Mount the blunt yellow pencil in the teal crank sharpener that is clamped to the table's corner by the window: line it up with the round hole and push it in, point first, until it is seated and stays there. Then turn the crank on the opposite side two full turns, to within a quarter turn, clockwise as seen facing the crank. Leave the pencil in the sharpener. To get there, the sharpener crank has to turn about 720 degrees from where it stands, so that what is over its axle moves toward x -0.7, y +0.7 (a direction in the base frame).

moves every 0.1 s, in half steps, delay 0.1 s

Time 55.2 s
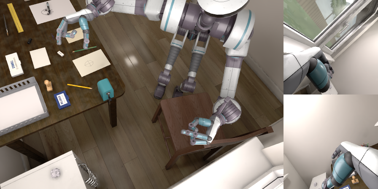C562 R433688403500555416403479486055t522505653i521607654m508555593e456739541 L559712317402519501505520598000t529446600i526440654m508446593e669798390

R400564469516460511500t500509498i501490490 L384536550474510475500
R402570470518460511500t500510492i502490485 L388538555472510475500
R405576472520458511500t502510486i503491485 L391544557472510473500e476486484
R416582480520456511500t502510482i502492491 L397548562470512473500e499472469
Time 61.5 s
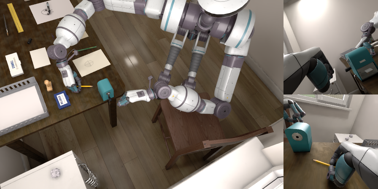C562 R431787406537593502505500400000t525544633i528565636m509554586e451726534 L497767370435573481565567535000t529446600i526440654m508446593e654791382

R500504500i501495497m500500496
R500498500
R502488500m500500496e500496502
R502478502t501504498m500501497e501496506
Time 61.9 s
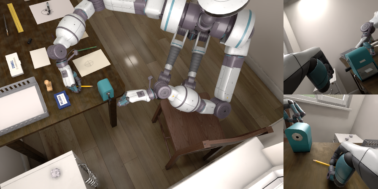C562 R431787407537593502504500400000t524544633i528565636m509554582e451726534 L496767370435574481565567535000t529446600i526440654m508446593e654791382

R501468504500502500500t500502499i500497498
R505458507502504500500i500498498m500501501
R510446512502506500500m500500502
R520434524506512501500m500500503
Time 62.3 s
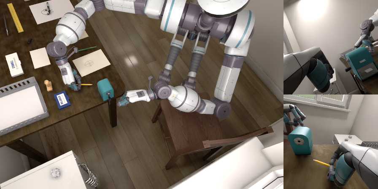C562 R432780407537593502503501400000t524544633i528565635m509555580e452728537 L496767370435573481565567535000t529446600i526440654m508446593e654791382

R530434539508520501500
R536454553512528500500t501503498i501497498m500500501
R537478559514534500500i501496498m500500498
R533494556516534499500t501504499m500500497
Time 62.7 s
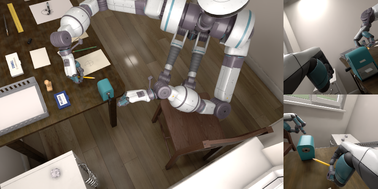C562 R439769418536593501483508402000t525544633i528565635m509555582e459737548 L497767370435573481565567535000t529446600i526440654m508446593e654791382

R528496549516534499500t501505498i501495497
R524498540517534497500m500501498
R521500534515534496500e518500529
R516500527515534494500e513498522
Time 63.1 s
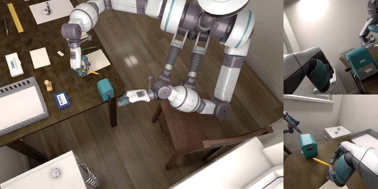C562 R444768426538592502462517409000t525545633i528565635m509556579e465741556 L496767370435573481565567535000t529446600i526440654m508446593e654791382

R512498524515534494500e509498518
R513498522515536494500e508498513
R513498522515534494500
R515500523515534494500
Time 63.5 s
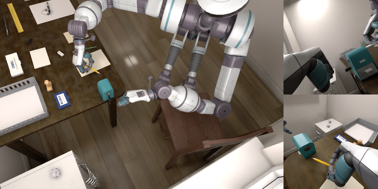C562 R448768431543590500440529425000t525545633i528565635m509556579e467741559 L496767370435573481565567535000t529446600i526440654m508446593e654791382

R513500522515534494500t500504499i500496498
R513498522513534494500t500503499
R513498522513534494500t501504498
R516498515513530494500t501503498
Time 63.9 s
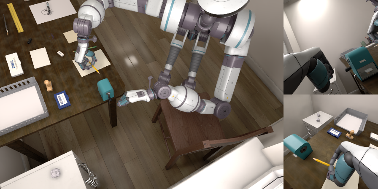C562 R450767435546589498427537443000t525545633i528565636m509556579e468741561 L496767370435573481565567535000t529446600i526440654m508446593e654791382

R517500505513526496500i501497498
R521500485509516497500t500502499m500499501
R521500473i500498499m500499502
R512500476m500499503
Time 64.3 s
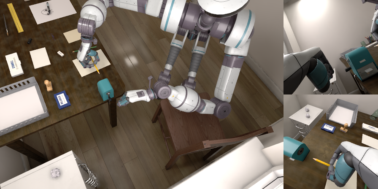C562 R454767435548587496420542458000t525544633i528565635m509556579e465738559 L496767370435573481565567535000t529446600i526440654m508446593e654791382

Rm500500503
hold
Rm500500502
hold
